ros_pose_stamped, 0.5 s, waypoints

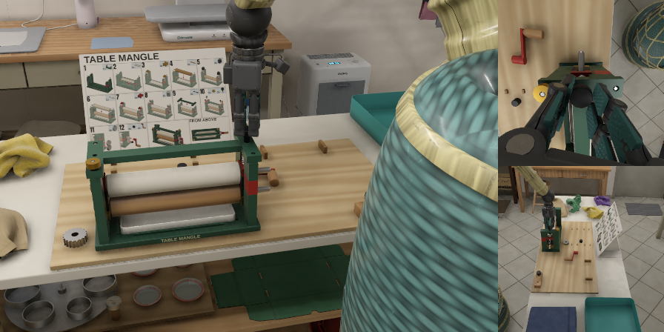R 595 -385 250, 0 0 -100, -47 88 0, 28. Base. Camera 65 462 706, 46 -74 -49, -84 -54 2
pose: {position: {x: 0.5953, y: -0.3845, z: 0.2497}, orientation: {x: 0.242, y: -0.970, z: 0.001, w: 0.003}}
gripper: {position: 0.0278}
base: {forward: 0.0000, left: 0.0000, turn_left: 0.000}

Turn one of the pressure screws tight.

pose: {position: {x: 0.5955, y: -0.3849, z: 0.2494}, orientation: {x: 0.127, y: -0.992, z: 0.000, w: 0.003}}
gripper: {position: 0.0170}
